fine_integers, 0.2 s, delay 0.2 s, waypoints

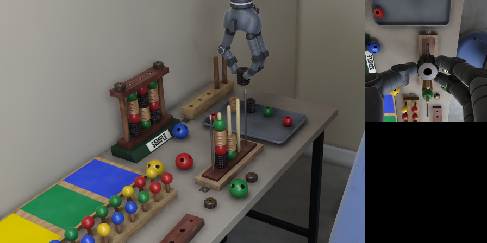R 617 -158 271, 1 0 -100, -100 -9 -1, 26, tips 0 -25 176, 15 24 178, -15 24 178. Base. Camera -247 945 840, 63 -62 -46, -73 -68 -7
61726,-15849,27062,-23168,21154,-150,2637,0,-2489,17617,1517,2388,17757,-1517,2407,17794,0,0,0

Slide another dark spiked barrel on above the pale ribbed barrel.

60519,-8740,26062,-22955,21348,43,1185,0,-1624,17363,1517,1684,17557,-1517,1756,17630,-54,66,7
